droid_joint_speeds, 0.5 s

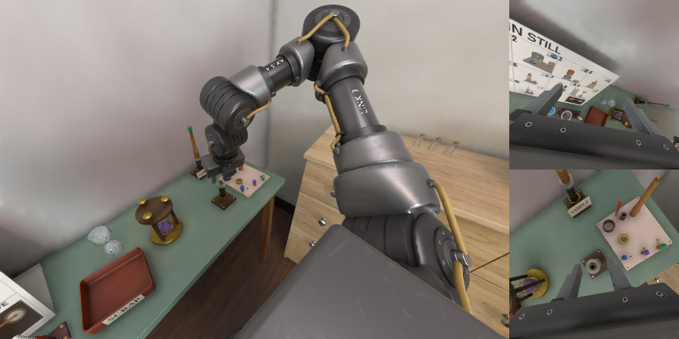R joints 129 34 -120 131 -70 -4 13, 497 -255 121, 41 -7 -91, -17 -99 0, 46. L joints 155 -14 113 120 77 18 -164, 488 348 328, 59 -23 -77, 21 -88 43, 110. Torso joints 534. Base. Head -42 39. Camera 113 -56 492, 58 -52 -63, -67 -74 0

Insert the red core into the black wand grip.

[-0.04, 0.26, -0.15, -0.60, 0.10, 0.08, -0.83, 0.76, 0.00, 0.01, 0.00, 0.00, 0.00, 0.01, 0.00, 0.00, -0.002, 0.000, 0.000, 0.000, 0.00, 0.00]
